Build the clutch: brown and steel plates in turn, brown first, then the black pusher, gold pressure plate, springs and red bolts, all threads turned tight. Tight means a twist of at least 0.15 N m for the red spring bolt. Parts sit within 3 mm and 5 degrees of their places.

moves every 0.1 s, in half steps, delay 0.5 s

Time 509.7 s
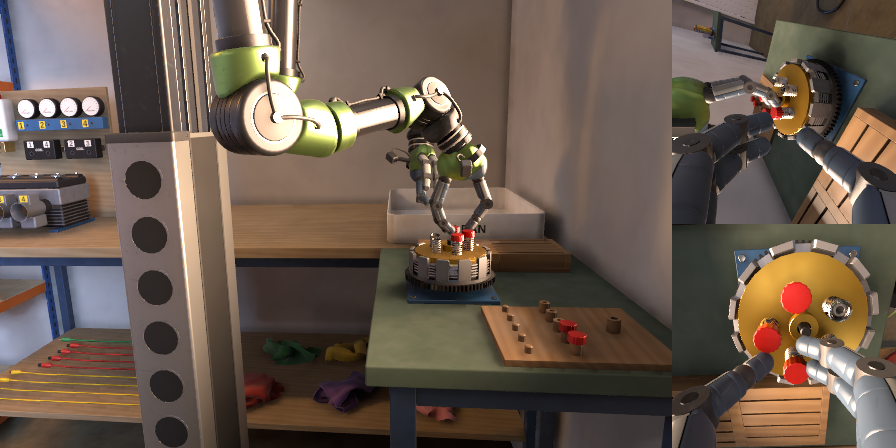C512 R557550475499600500400499507022t500483644i512518647m488525648e473498424 L549538508498548412486587548020t500519646i512482646m488482647e470498526

R489498447i500499500m500503501
R521502447t500506498
R540502467t500510498
R529500502
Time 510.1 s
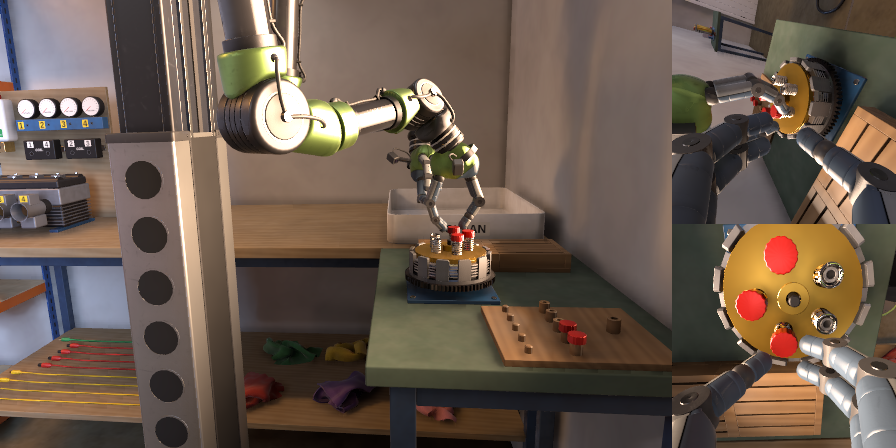C512 R555550482499600500400499507020t500481645i512520647m488516646e474498426 L550539508498548412486587548020t500519646i512482646m488482647e470498525

R503498526
R489500528m500495499
Rt500498500m500495498
Rm500498499
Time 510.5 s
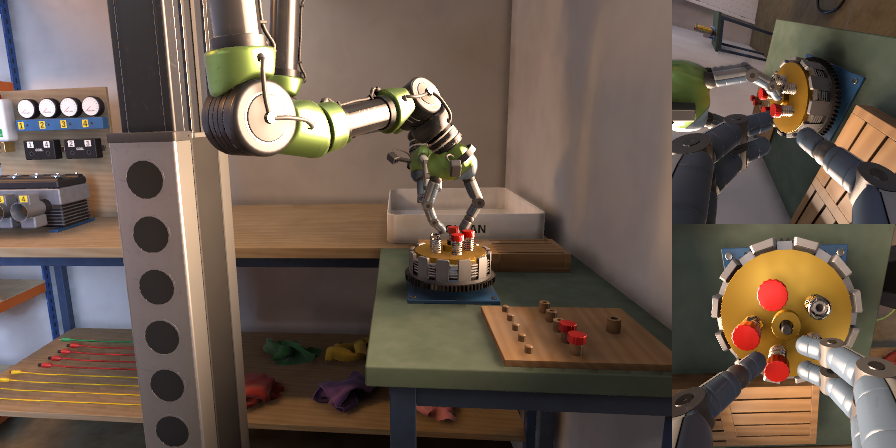C512 R553550476500600500400500507024t500476646i512518647m488518647e470498421 L550539509498548412486587548020t500519646i512482646m488482647e470498526

hold
hold
hold
hold
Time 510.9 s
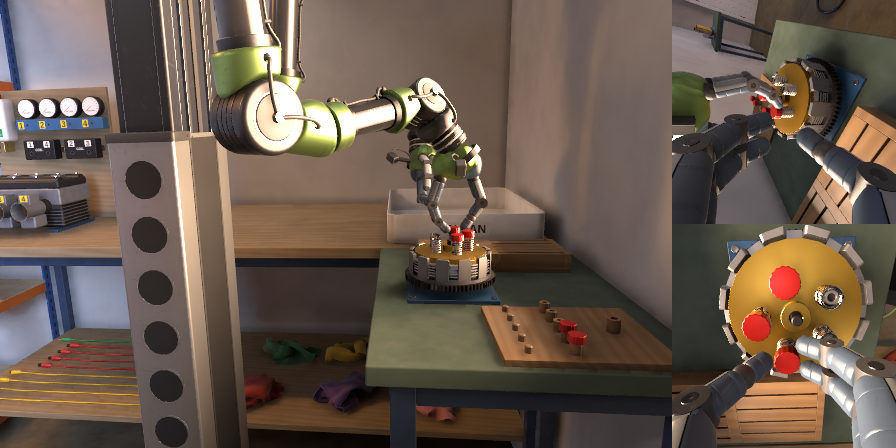C512 R556550478499600500400499507019t500482645i512518647m488519647e473498424 L549539508498548412486587548020t500519646i512482646m488482647e470498526

R479498507
R463498509
R466498490
R488502467
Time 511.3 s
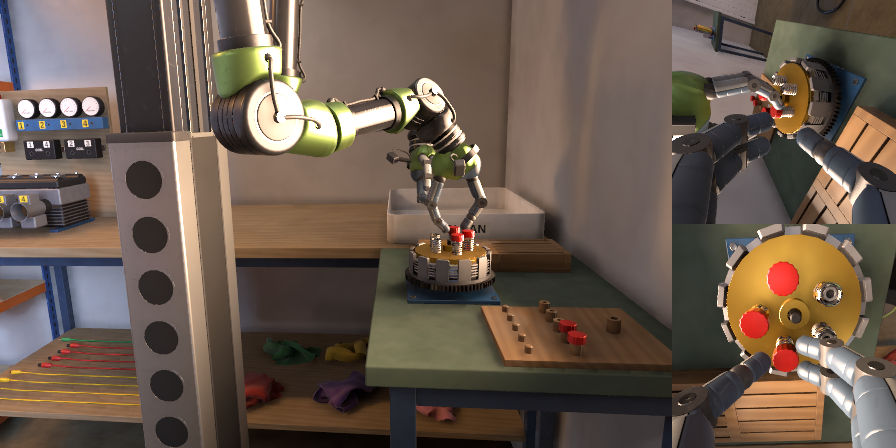C512 R556550479500600500400500507020t500480645i512518647m488518646e473498424 L549539508498548412486587548020t500519646i512482646m488482647e470498526

R521504461t500510498
R545502476t500511498
R552498509
R539498535t500501500
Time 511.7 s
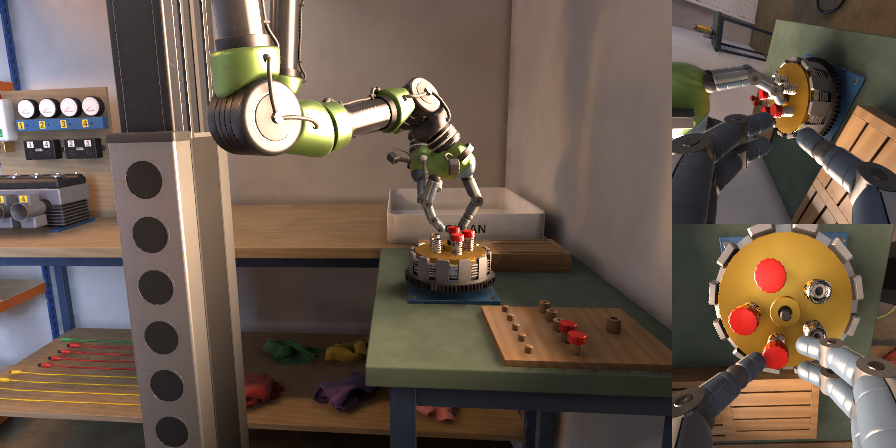C512 R553549480500600500400500507027t500474646i512518647m488518646e472498423 L550539508498548412486587548020t500519646i512482646m488482647e470498526

R508500549t500498501
R478500547m500487498
R454498530t500498501m500487497
R445498499i500492498m500495499
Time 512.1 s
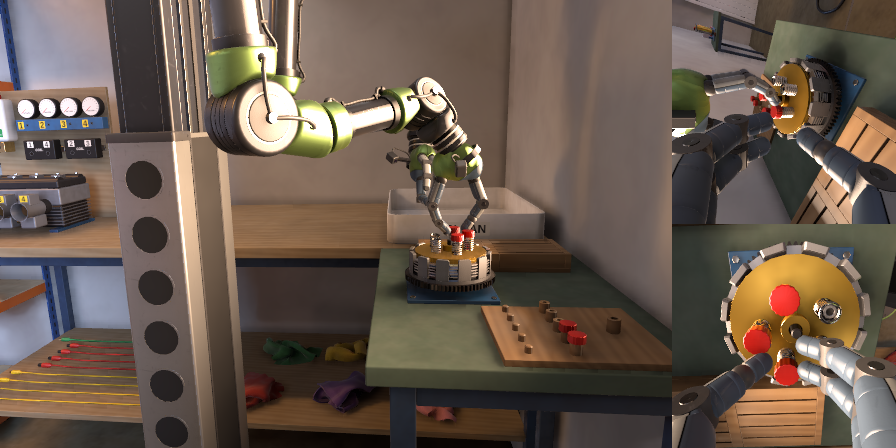C512 R556550475499600500400499507020t500483645i512518647m488522647e471498422 L549538508498548412486587548020t500519646i512482646m488482647e470498526

R461500465t500499500i500496499m500501500
R489500447i500499499
R521504445t500506498
R544502466t500510497i500501500
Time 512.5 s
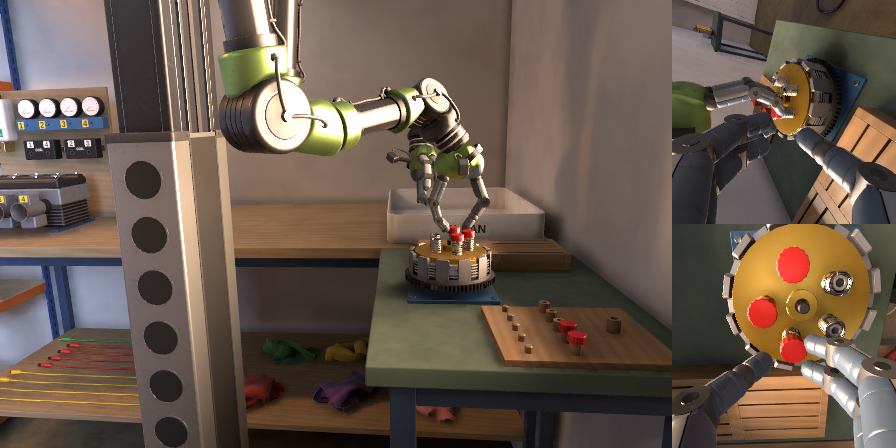C512 R557550482499600500400499507022t500482645i512523648m488519647e475498426 L549539508498548412486587548020t500519646i512482646m488482647e470498526

R551500505
R539498537t500501500
R507500552t500499501m500492499
R476498549t500498501m500486497
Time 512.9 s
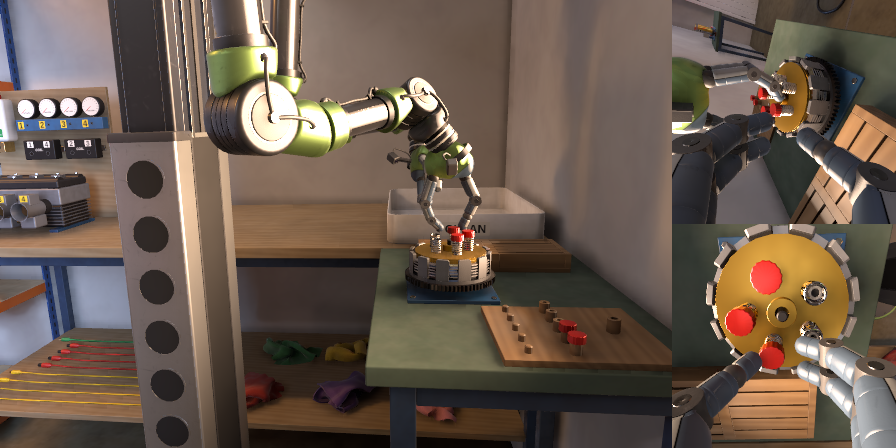C512 R553549478500600500400500507027t500474647i512518646m488518646e470498422 L550539509498548412486587547020t500519646i512482646m488482647e470498526

R454496532m500485497
R446498503m500493498
R461500467i500497499m500499500
R486500451m500502501
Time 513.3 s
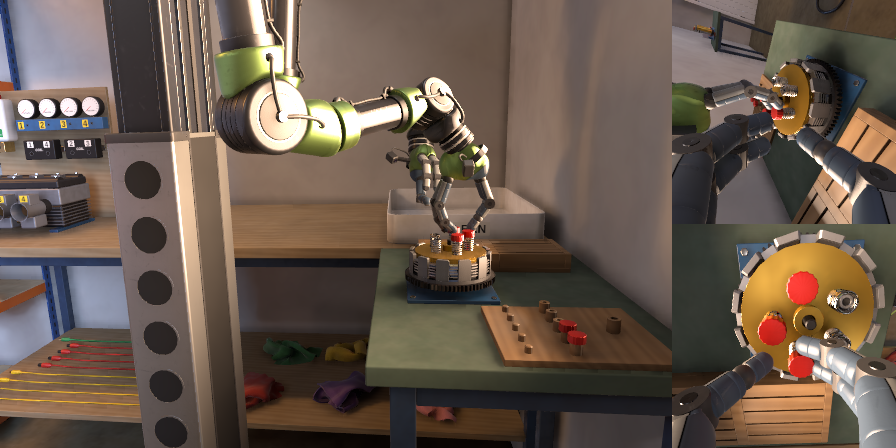C512 R559550478499600500400499507025t500482645i512519647m488530649e474498425 L549538508498548412486587548020t500519646i512482646m488482647e470498526

R510502464t500506499m500503501
R521504491t500509498
R520502512t500509498
Rt500506498
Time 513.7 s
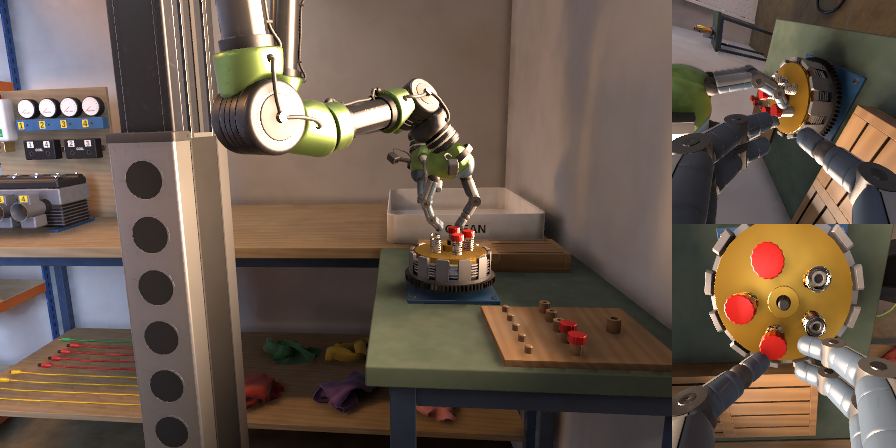C512 R553549482500600500400500507024t500477646i512519647m488516646e473498424 L550539508498548412486587548020t500519646i512482646m488482647e470498526

Rt500502499
hold
Rt500499501
R498498498
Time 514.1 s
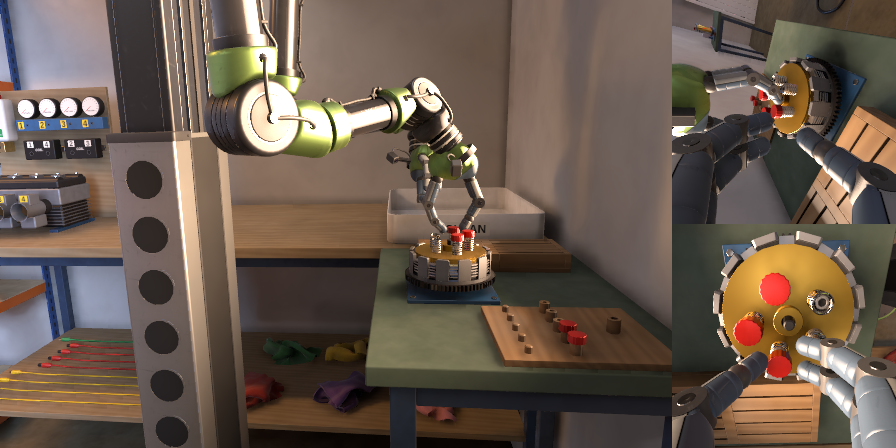C512 R555550478500600500400500507021t500480646i512518646m488518647e471498422 L549539508498548412486587548020t500519646i512482646m488482647e470498526

Rt500498501
hold
R498500498
hold
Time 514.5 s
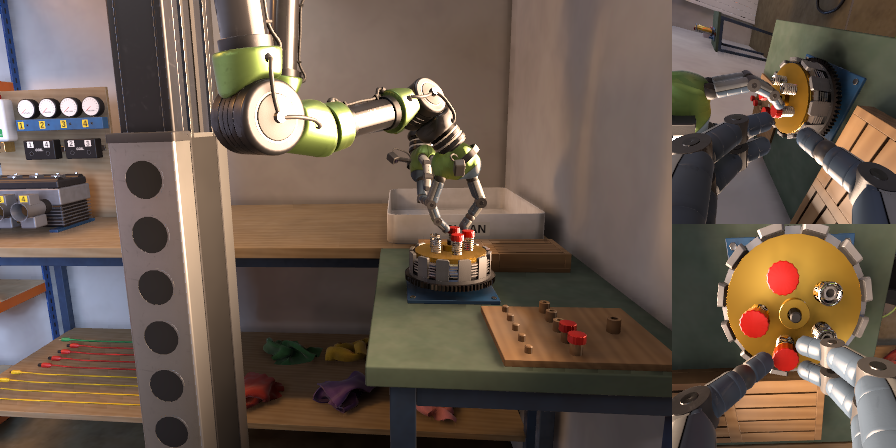C512 R556550479499600500400499507018t500483645i512518646m488518647e473498424 L550539508498548412486587548020t500519646i512482646m488482647e470498526

R498498498
R498498498
hold
hold
R498474498t500493500i500507500m500507500
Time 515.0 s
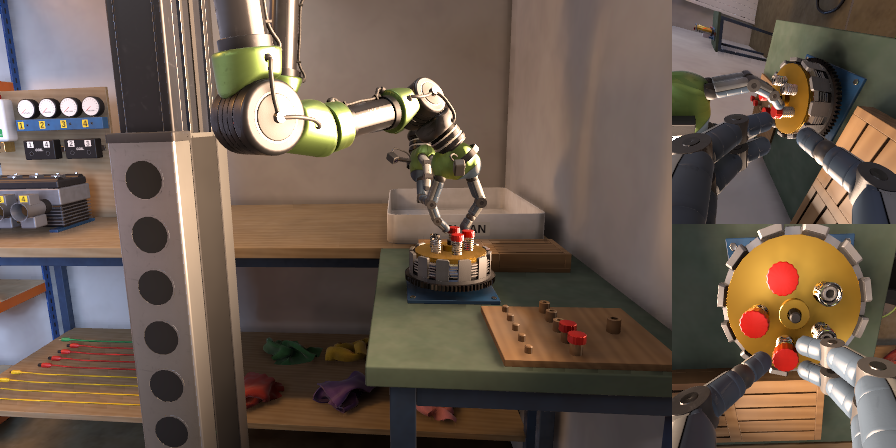C512 R556550479499600500400499507020t500481646i512518646m488518647e473498424 L549539508498548412486587548020t500519646i512482646m488482647e470498526

R501454494498502498500
R514456466500510500500
R527480430500518502500
R537502396502528504500
R543512379500532502500
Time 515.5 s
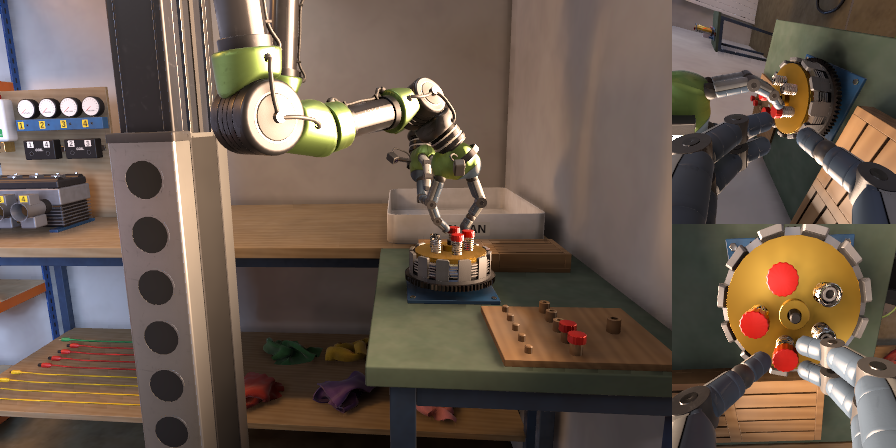C512 R556550479499600500400499507021t500481646i512518646m488519647e473498424 L549539508498548412486587548020t500519646i512482646m488482647e470498526

R540522376500534502500
R540528374500534500500
R536536376500534500500
R534540377498532498500
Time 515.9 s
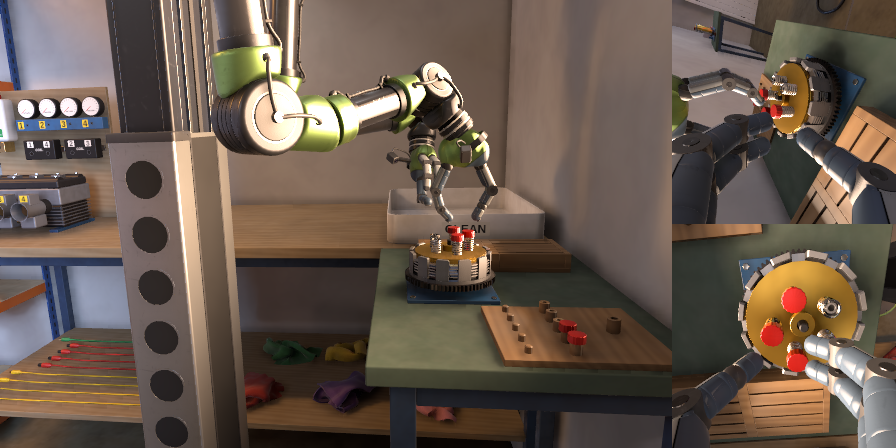C512 R559544472499600500401499514034t500474646i512525646m488525647e473498424 L549539508498548412486587548020t500519646i512482646m488482647e470498526

R532544377496528499500
R532546377496526499500
R530546377496524497500
R531548379498522496500
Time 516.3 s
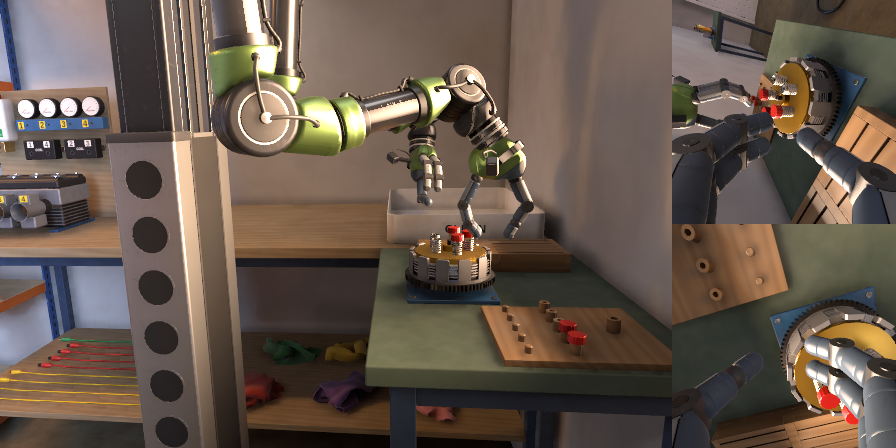C512 R565547453498600502405497531034t500474646i512525646m488525647e472498421 L550539508498548412486587548020t500519646i512482646m488482647e470498526

R527544386498518496500
R525538400498514496500
R516524433
R506512469498504498500
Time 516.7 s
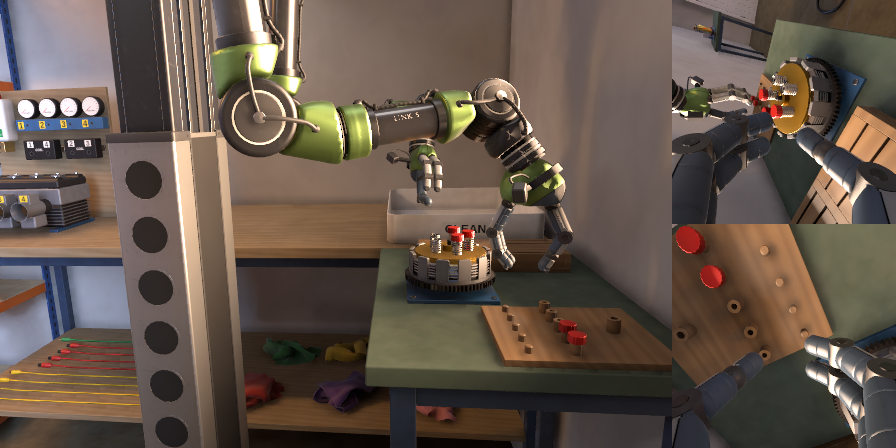C512 R573556428498600501413498550034t500474646i512525646m488525647e473498420 L549539508498548412486587548020t500519646i512482646m488482647e470498526

hold
R498498500
hold
hold
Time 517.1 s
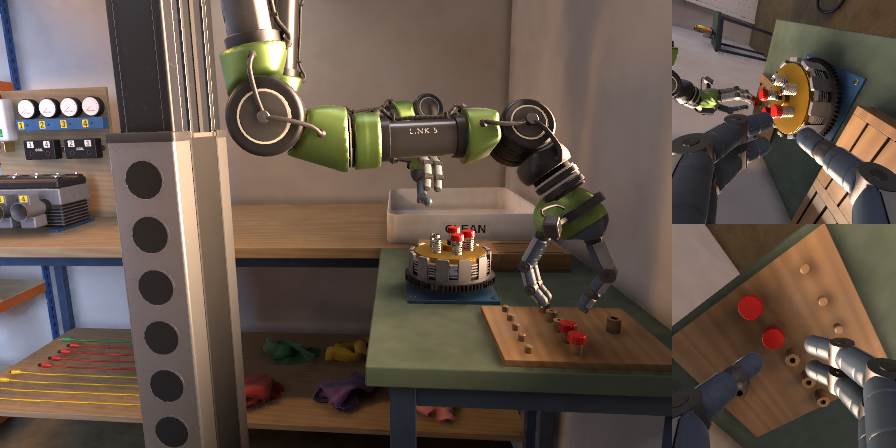C512 R578563409500600501419499559034t500474646i512525646m488525647e477498419 L549539508498548412486587548020t500519646i512482646m488482647e470498526

hold
hold
R498500502
hold
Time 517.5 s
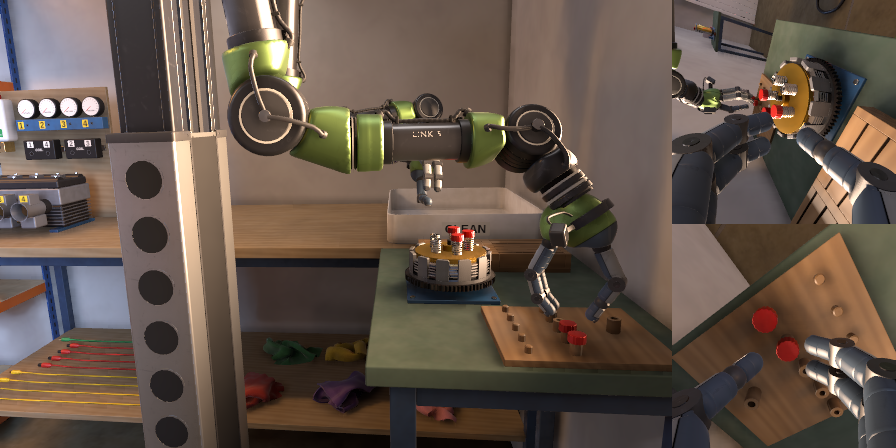C512 R578564407500600500420500560034t500474646i512525646m488525647e478498419 L549539508498548412486587548020t500519646i512482646m488482647e470498526

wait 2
R500512500t500505500i500496500m500495500
R500524500
R498530500t500505500i500496500m500495500
R498526500t500505500i500496500m500495500
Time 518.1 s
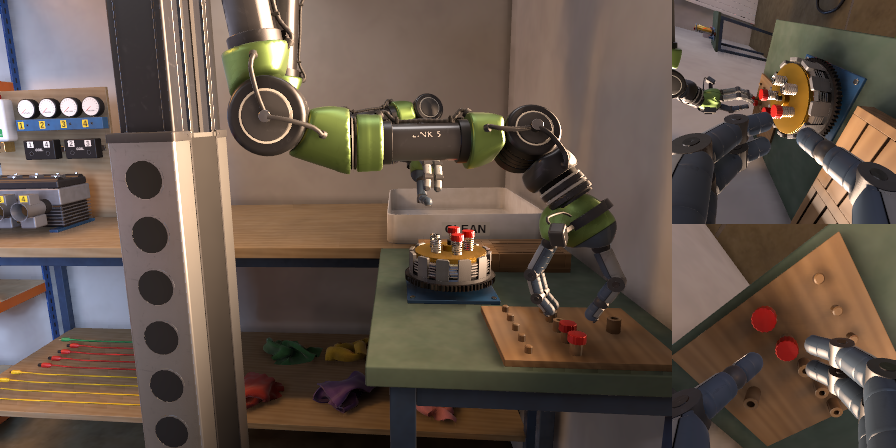C512 R578564407500600500420500560034t500474646i512525646m488525647e478498419 L549539508498548412486587548020t500519646i512482646m488482647e470498526

R498516500t500505500i500496500m500495500
Rt500505500i500496500m500495500
Rt500505500i500496500m500495500
Rt500505500i500496500m500495500
Rt500501500i500496501m500499500
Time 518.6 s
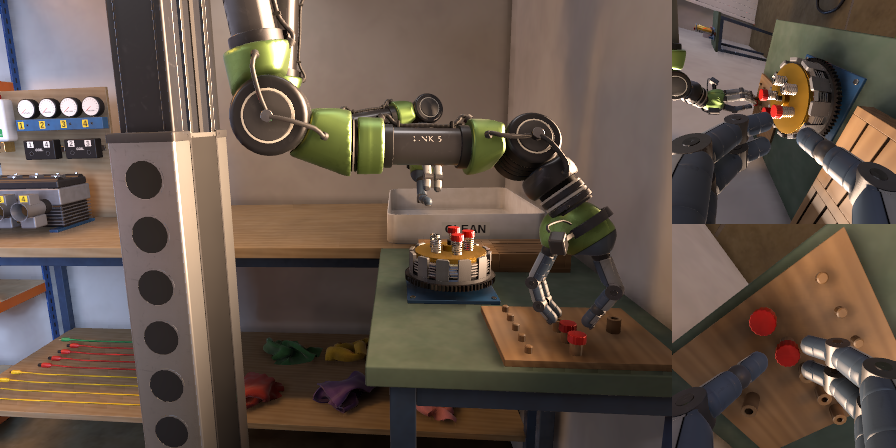C512 R578568407500600500420500560026t500478646i512522646m488521647e479498419 L549539508498548412486587548020t500519646i512482646m488482647e470498526

R498496500t500500499i500499500
R498476500t500506498i500497499m500494498
R495452505t500512495i500494497m500491496
R486442528500504500500t500511496m500491497
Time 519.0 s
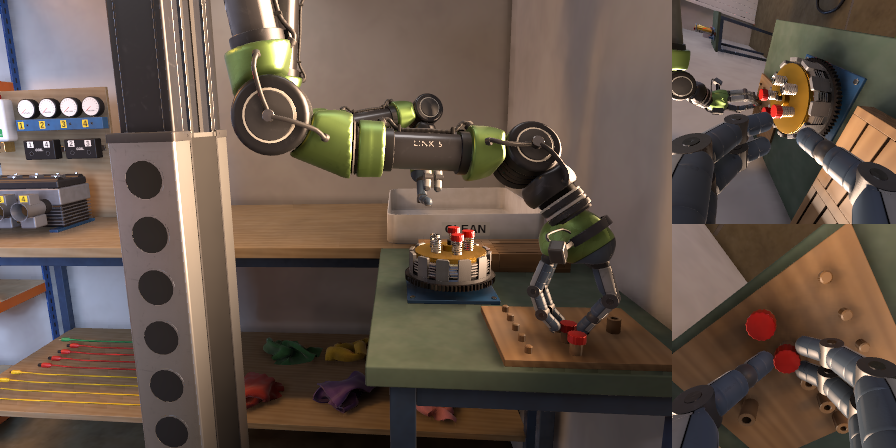C512 R578570407500600500420500560016t500484646i512517646m488516647e479498419 L549539508498548412486587548020t500519646i512482646m488482647e470498526

R473446558500506502500
R462450584502508504500
R456448594502508504500i500493498m500491497
R452446599502508502500t500511496i500492497m500489496
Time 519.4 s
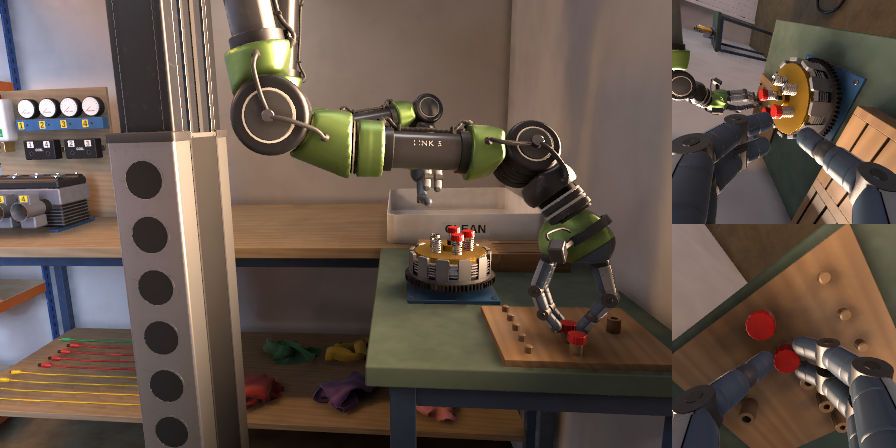C512 R578569407500600500420500560014t500484646i512516647m488515647e479498419 L549539508498548412486587548020t500519646i512482646m488482647e470498526

R451444601502508502500t500512495i500491497
R451446601502506502500m500488496
R451448603502506504500t500512495
R449452603502506504500
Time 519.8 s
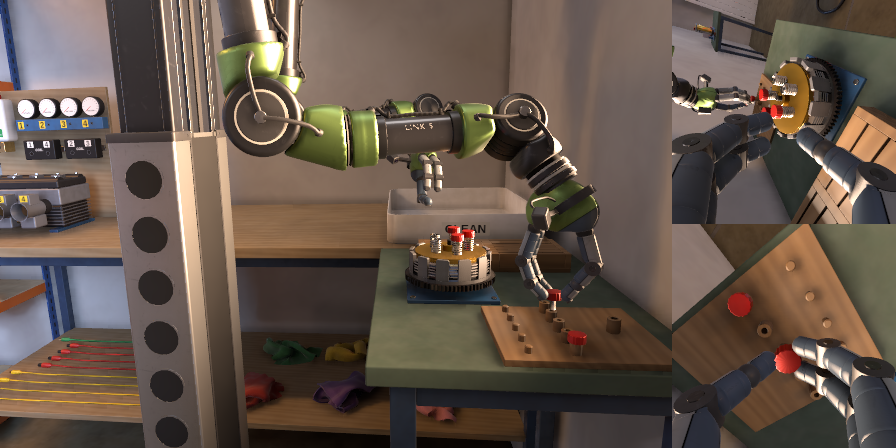C512 R575559415499600500421500562012t500486645i512515646m488515647e475498420 L549539508498548412486587548020t500519646i512482646m488482647e470498526

R449456605502508504500
R449462607502508502500
R448472610502508502500
R448488612502508502500
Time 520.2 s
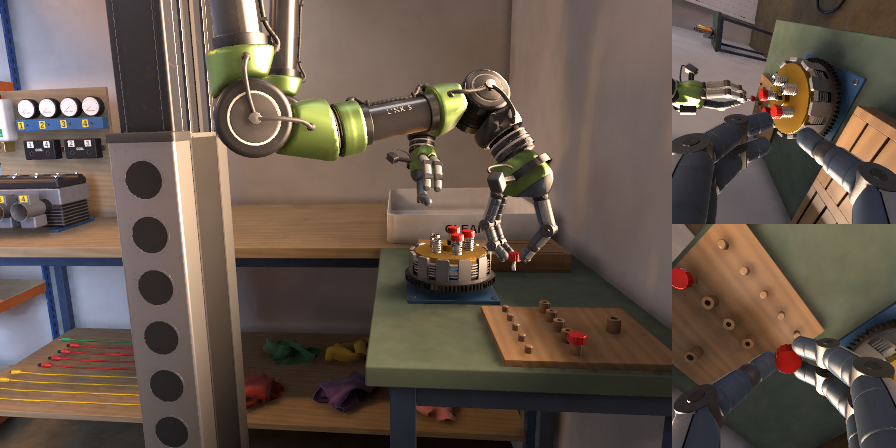C512 R567550433499600501424499565011t500486645i512515646m488515647e471498420 L549539508498548412486587548020t500519646i512482646m488482647e470498526

R449504607502508504500
R454526597502506504500
R462538582502506502500
R476532551
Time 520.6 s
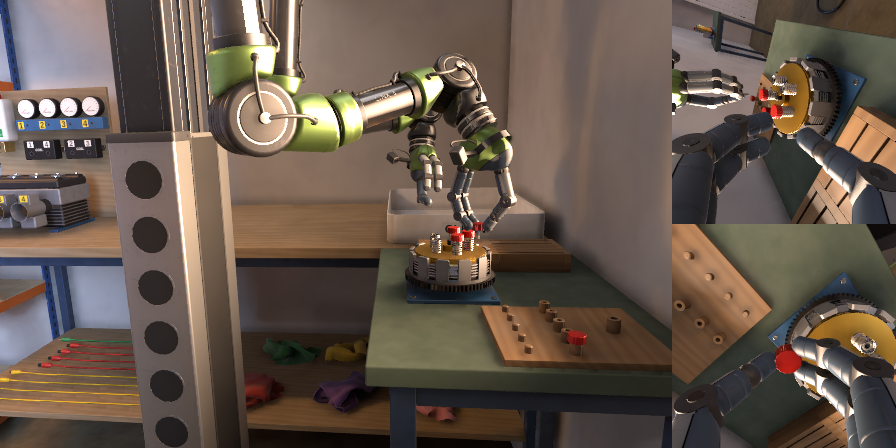C512 R558542451498600502427497569011t500486645i512515646m488515647e471498422 L549539508498548412486587548020t500519646i512482646m488482647e470498526

R489516524
R497504504
Rt500508497i500493497m500491496
hold
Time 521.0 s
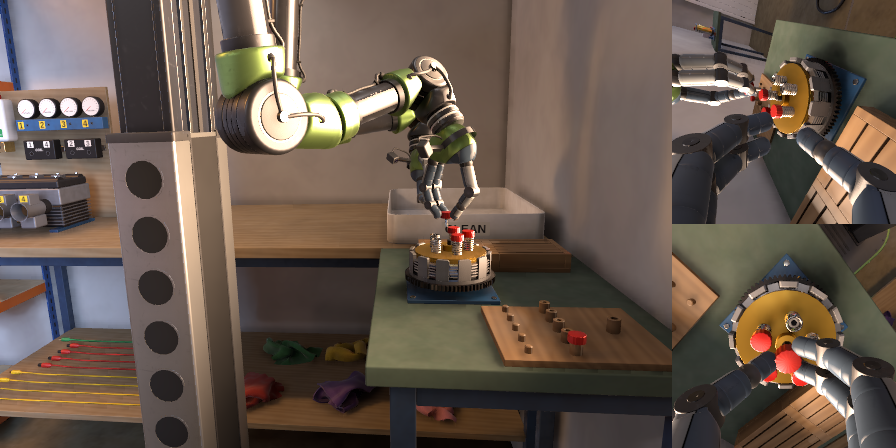C512 R549542470497600502431496572011t500486645i512515646m488515647e474498425 L549539508498548412486587548020t500519646i512482646m488482647e470498526

hold
Ri500494498m500491497
R498500498500500502500
R498504498
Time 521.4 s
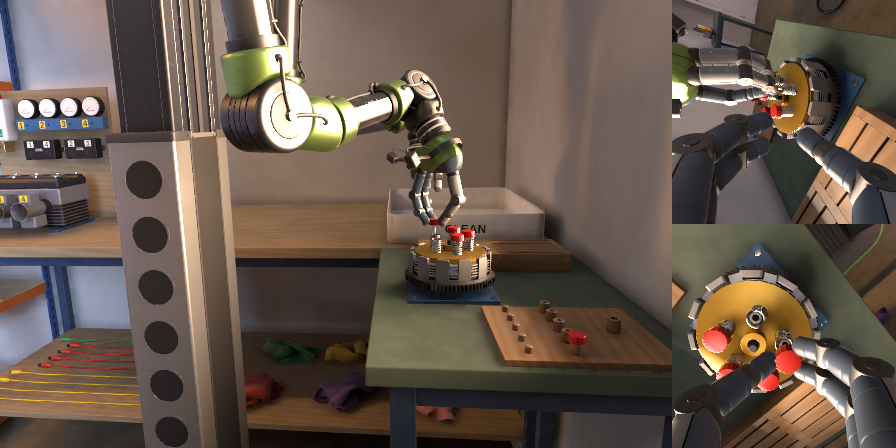C512 R547546477497600503432496573011t500486645i512515646m488515647e475498427 L549539508498548412486587548020t500519646i512482646m488482647e470498526

R498506498500500502500
R496510499500500502500
R496512499
R498514498
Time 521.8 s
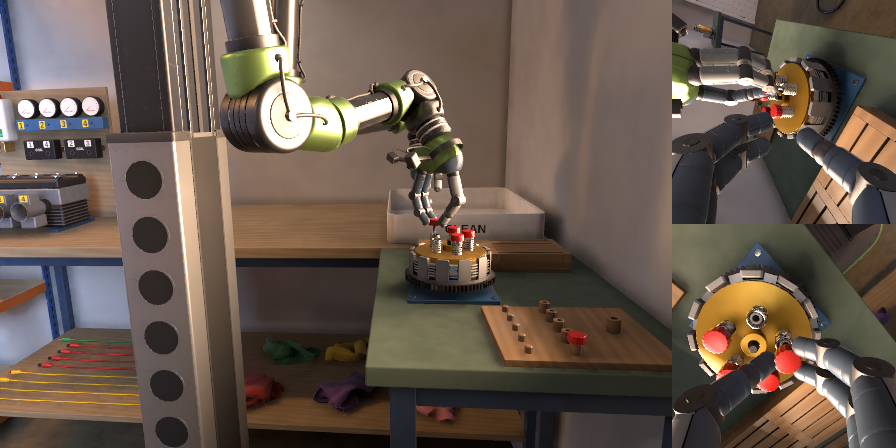C512 R547546477497600503432495573012t500486645i512515646m488515647e475498427 L549539508498548412486587548020t500519646i512482646m488482647e470498526

R498514498
R498512500
R498508500
hold
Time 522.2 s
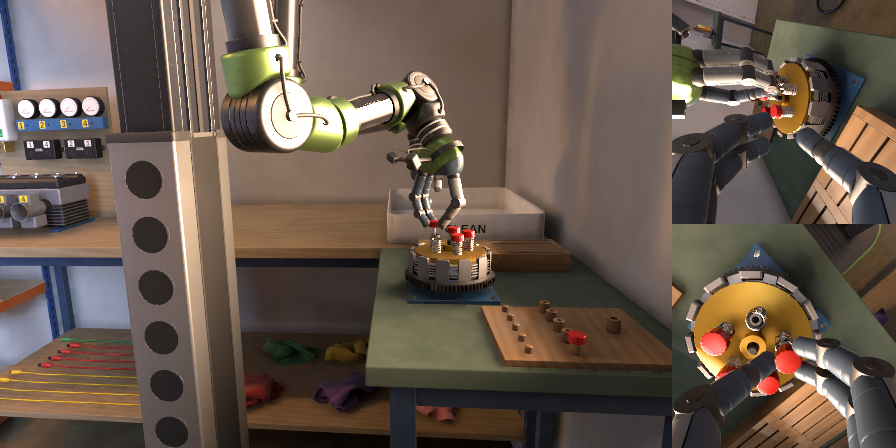C512 R546547477495600503432494573012t500486645i512515646m488515647e476498428 L549539508498548412486587548020t500519646i512482646m488482647e470498526

R498498498t500509497i500492497m500490496
hold
hold
hold
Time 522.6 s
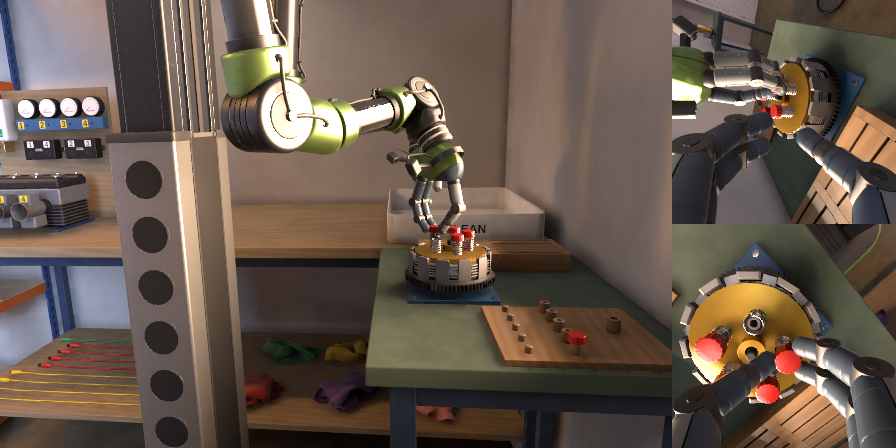C512 R546550477495600503432494573012t500486645i512515646m488515647e476498427 L549539508498548412486587548020t500519646i512482646m488482647e470498526

hold
hold
R484498520497500494500t500505498i500496498m500494498
R472498534493500489500t500501500i500499500m500499500
R462498519t500500499i500502500m500502500
